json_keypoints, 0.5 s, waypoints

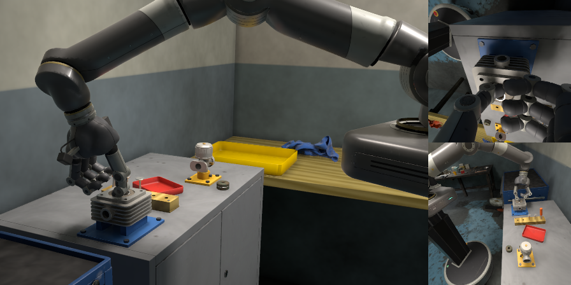R 562 391 98, -7 -37 -93, 93 31 -19, 0, tips 0 -1 176, 30 14 133, 0 15 133, -30 14 133. Camera -293 917 436, 70 -68 -22, -69 -72 2
{"arm": {"points": [570.2, 435.2, 209.6, 552.8, 387.9, 100.2, 571.4, 394.1, 96.4], "thumb": [0.0, -1.0, 175.9], "index": [30.3, 14.2, 132.5], "middle": [0.0, 14.6, 132.6], "ring": [-30.3, 14.2, 132.8]}}

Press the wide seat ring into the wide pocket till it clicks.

{"arm": {"points": [575.8, 423.2, 205.2, 552.7, 388.0, 92.4, 571.0, 394.9, 88.2], "thumb": [0.0, 0.5, 176.4], "index": [30.3, 14.3, 132.4], "middle": [0.0, 14.6, 132.7], "ring": [-30.3, 14.3, 133.0]}}
